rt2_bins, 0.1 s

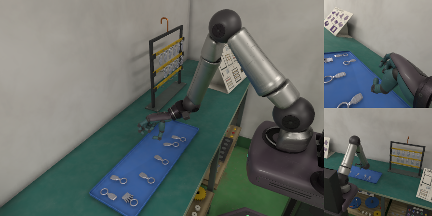R 555 92 875, 23 47 -85, 83 37 42, 23, tips 17 20 107, 17 72 107, 6 44 74, -10 40 66, -21 40 59. Base. Camera 148 719 1496, 40 -74 -54, -89 -46 -1

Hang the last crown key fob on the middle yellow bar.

0 124 149 124 115 127 144 195 128 128 128 128 128 128 128 128 128 128 128 128 128 128 128 128 128 128
